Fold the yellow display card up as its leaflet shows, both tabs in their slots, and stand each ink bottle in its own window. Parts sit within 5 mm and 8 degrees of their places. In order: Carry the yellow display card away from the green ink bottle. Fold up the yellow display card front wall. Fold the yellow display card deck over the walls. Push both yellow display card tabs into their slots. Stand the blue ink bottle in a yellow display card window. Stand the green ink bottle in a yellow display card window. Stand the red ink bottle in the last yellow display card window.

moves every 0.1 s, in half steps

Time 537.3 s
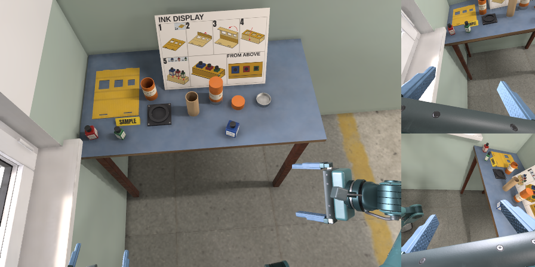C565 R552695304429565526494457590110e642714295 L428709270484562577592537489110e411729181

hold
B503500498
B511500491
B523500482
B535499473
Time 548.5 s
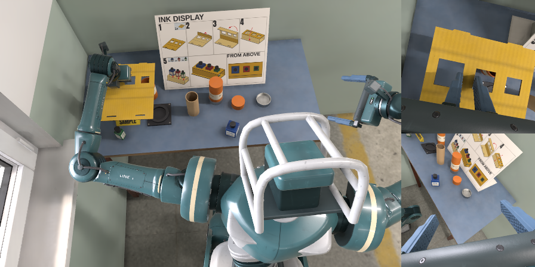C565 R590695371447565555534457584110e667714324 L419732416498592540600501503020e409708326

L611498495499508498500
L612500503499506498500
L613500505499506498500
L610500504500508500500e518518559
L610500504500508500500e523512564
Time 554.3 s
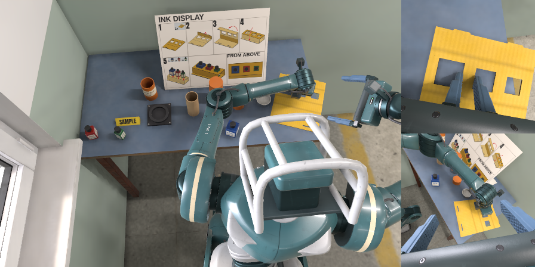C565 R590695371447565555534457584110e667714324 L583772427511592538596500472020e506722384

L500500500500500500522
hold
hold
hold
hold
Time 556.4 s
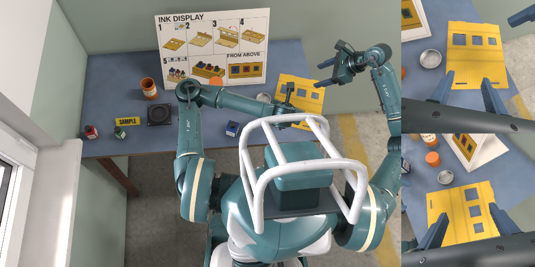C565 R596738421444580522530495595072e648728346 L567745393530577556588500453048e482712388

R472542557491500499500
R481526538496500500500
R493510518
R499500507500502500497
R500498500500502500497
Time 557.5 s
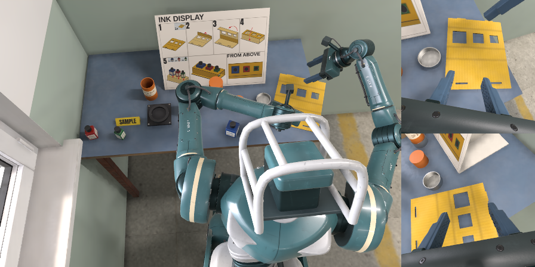C565 R593750432444581517530500595069e639729353 L568751393529578556588500453048e482715388

R511586530 L504582516
R509584522 L505578511
R505570511 L503564507499500498500
R503552503 L502544504
R500534500 L500530500
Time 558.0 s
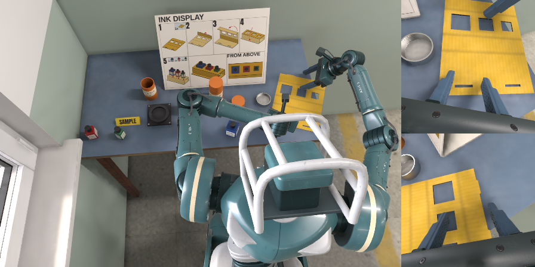C565 R595769436444581517530500595069e635735353 L568769396530578555588500453048e481726387

R500524500 L500522500
R500520500 L500520500
R500512500
hold
hold
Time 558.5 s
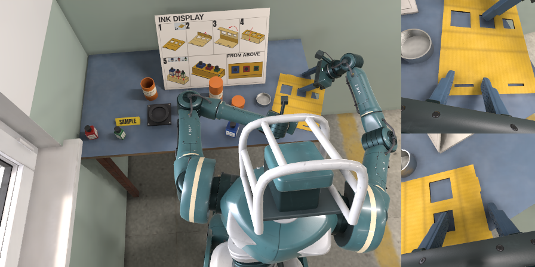C565 R595772436444581518530500595069e635736353 L569771396530577556588499453048e481727386

R501508502500500500493 L500526500e500504500
R501504502500500500475 L500534500
L500536500
hold
hold
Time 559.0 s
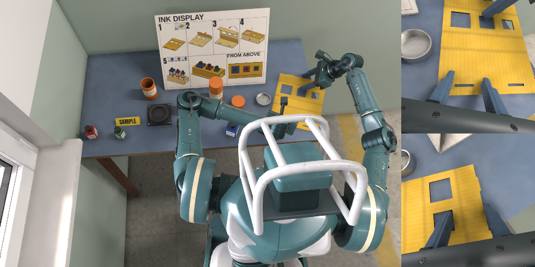C565 R595772436444581518530500595054e635736353 L569771396531576558588499453048e481727386

R500502500502500499490
R500500500509500496490
R499498498517500495500
R499496498525500492500
R498494496529500492500
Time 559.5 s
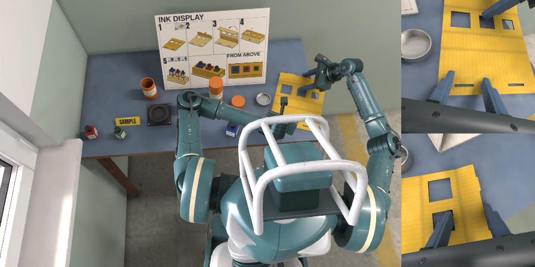C565 R595770436448580530529484594054e639739349 L569771396531575558588499453048e481727386

R498496494531500491500
R498496494533500491500
R497498493535500490500
R499498492533500491500
R498498490529500492500
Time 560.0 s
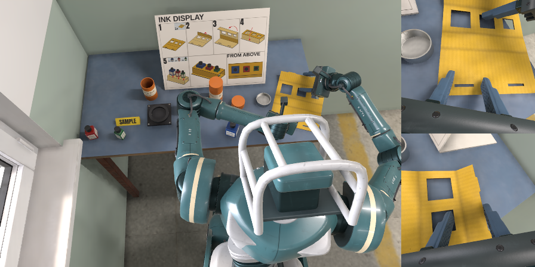C565 R595768435455572554526453584052e648744339 L569771396531575558588499453048e481727386

R499500492524500494515
R498502494514500496500
R498508494
hold
R498514496492500501500
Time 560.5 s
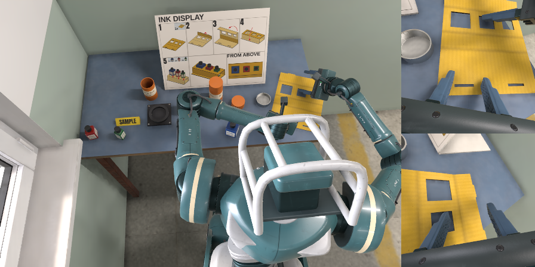C565 R595766435457566561525444579065e651745336 L569771396531575558588499453048e481727386

R500514500480500504500
R501512502466498508500
R502514504459498511500
R500514506460500513500
R501514508462500512500
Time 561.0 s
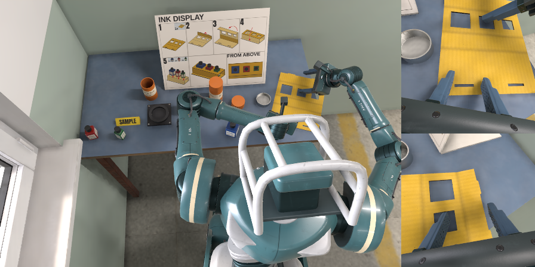C565 R595769435451577540529471591068e646742343 L569771396531575558588499453048e481727386

R503514507463500511503
R503516507463500511500
R502516506465500510500
R498510496476500506500
R496502484490500502500
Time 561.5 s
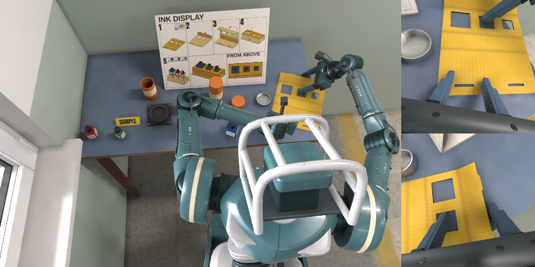C565 R594771435444581518530499595071e637737352 L569771396531576558588499453048e481727386

R496496484
R498494486
R496494484
R495492483
R493494479
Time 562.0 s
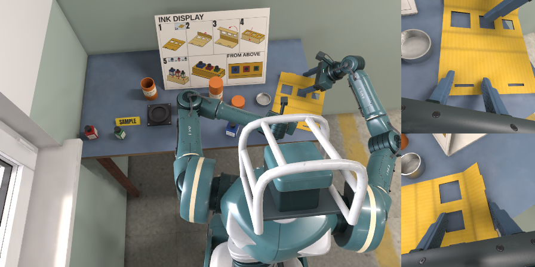C565 R594768433445581520531497595074e640737350 L569771396532576557588499452048e480727386

R492496475494498500488
R492504475
R491510480494496500476
R494522485
R498520496494498500479
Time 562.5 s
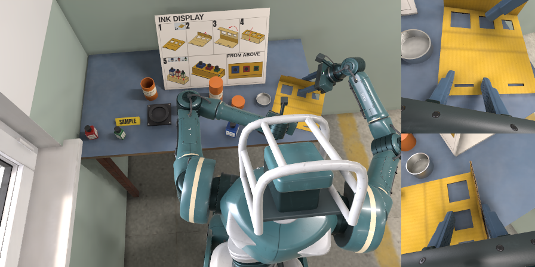C565 R593766429444581519530498595045e642737348 L569771396532576557588499452048e480727386

R500512506
R502512510496500502479
R503514512
R503514512497498499482
R504514514
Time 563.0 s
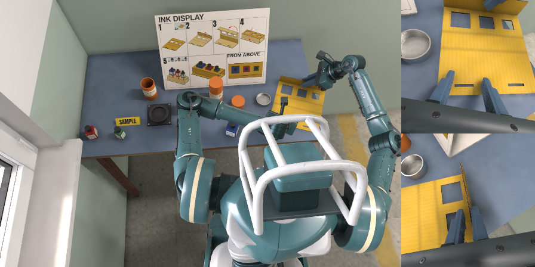C565 R594767433444581520531498595009e640736350 L569771396532576557588499452048e480727386

R503514512496498500487
R501512508
hold
hold
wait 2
R500506500513500495500
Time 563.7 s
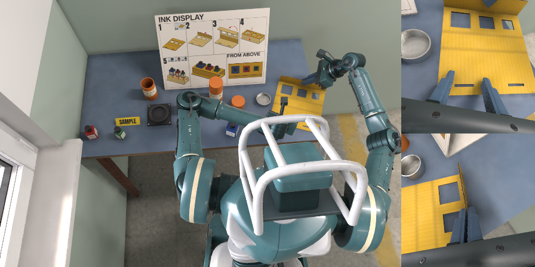C565 R594767434444581518530500595002e638735351 L569771396532576557588499452048e480727386

R498502496527500491500e529526471
R498502496533500491500
R498504494535500490500
R498506494537498489500
R498508494537498489500
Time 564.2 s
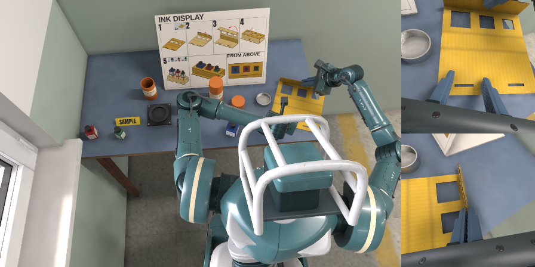C565 R594767432452577541529470591002e646742342 L569771396532576557588499452048e480727386

R498508494535500490500
R498508496535500490500
R498508496535500490500
R498508496535500490500
R499508498527500493500
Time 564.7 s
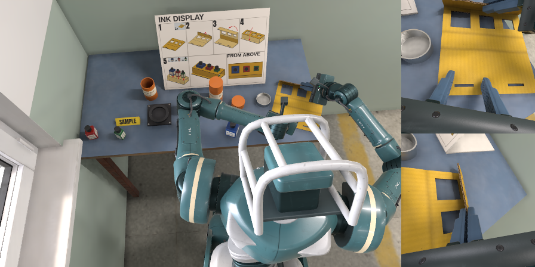C565 R593768431459565565524439576002e652747332 L569771396532576557588499452048e480727386

R499506498520498496500
R499496498512498497500
R499486498506500500500
R500476494504500500500
R498472490504500500500
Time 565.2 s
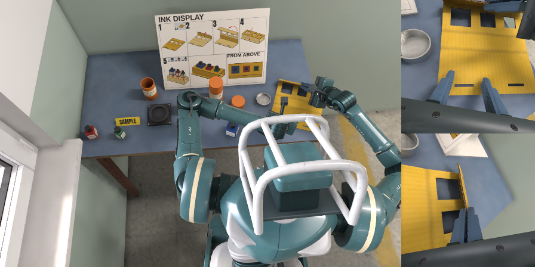C565 R593765430462558572521430568002e654748329 L569771396532576557588499452048e480727386

R496470484
R495470478
R493470473
R491468469
R489464463
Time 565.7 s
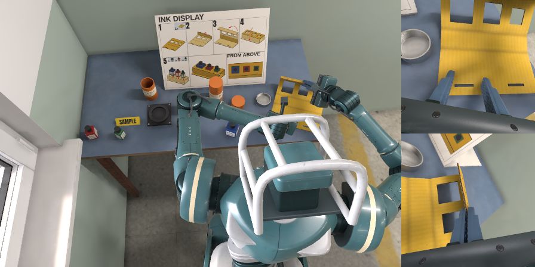C565 R591755425462556574521428566002e656746328 L569771396532576557588499452048e480727386

R489458457
R485456450
R486456445
R484466442501498502500
R485474439503498501500
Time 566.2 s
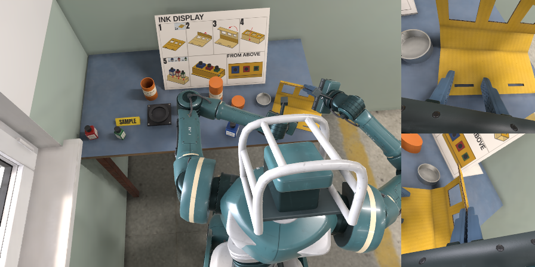C565 R587744412462557573521428567002e659742326 L569771396532576557588499452048e481727386

R485484439504498500500
R488494444504498500500
R490500454504498500500
R492504466
R498508486
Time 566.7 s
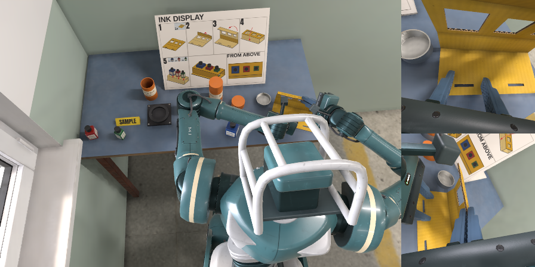C565 R583742399463555575520426564002e662742321 L569771396532576557588500452048e481727386

R504514500501498502500
R508520514
R511528521
R511534526
R510536524
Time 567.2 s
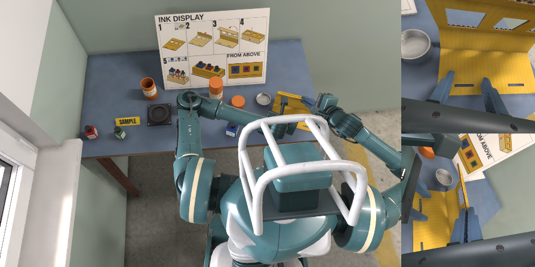C565 R584744401463552577519424562002e662744320 L569771396532575557588499452048e481727386

R509530520
R508520518
R510506524493500503500
R512496534491500504500
R516492543486500504500
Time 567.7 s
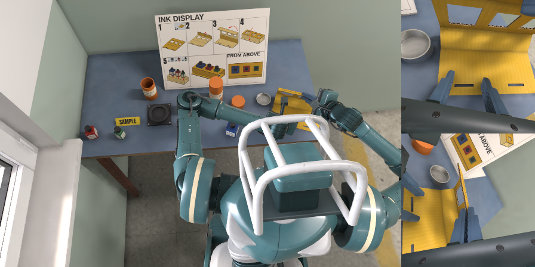C565 R586746407462554575520426564002e661743322 L569771396532575557588499452048e481727386

R517496547483500505500
R516500543479500507500
R514504538479500507532
R508504525486500504500
hold
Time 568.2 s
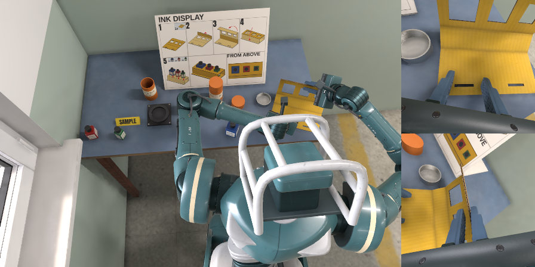C565 R589745416459563566523438575016e658740330 L569771396532576557588499452048e480727386

R502504504498502501500
hold
hold
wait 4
R502506506
R503506507
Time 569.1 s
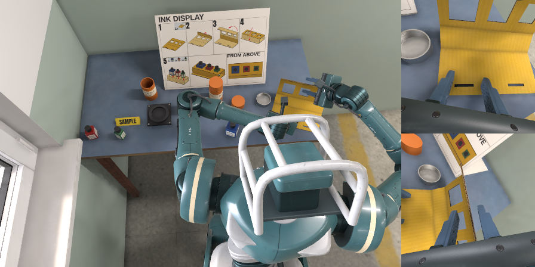C565 R589745416459564566524438575034e658740330 L569771396532576557588499452048e480727386

hold
hold
R517522504483500505516
R532542504467500509532
R536554493462500512500
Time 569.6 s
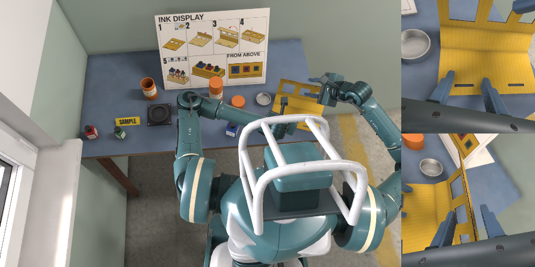C565 R593750416456571556527451583048e658740330 L569771396532576557588499452048e481727386

R525550477463500511529
R507528460469500509500
R492504449477500507500
R485494448488500503500
R485498448
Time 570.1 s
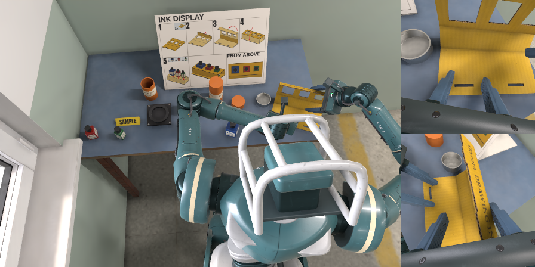C565 R592753404452577541529470591073e660739327 L569771396532576557588499452048e481727386

R486502456502500499500
R488506462506500498500
R489510463506500498500
R487514464
R489518468500498500500
